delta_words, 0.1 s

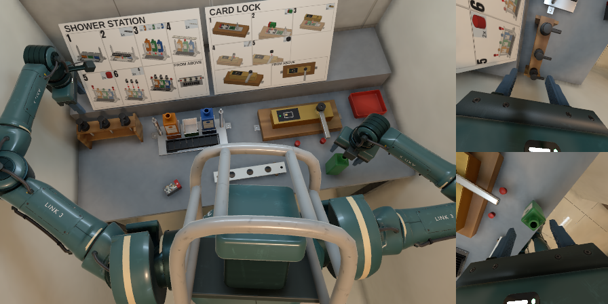R 373 934 334, 0 100 1, 82 0 -57, 70. L -448 835 475, 1 100 1, 15 1 -99, 58. Base. Camera 1089, 0 94 35, 100 0 0

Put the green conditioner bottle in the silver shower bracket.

R right 2 down 4 ccw 19 tipright 1 L right 0 B500500500
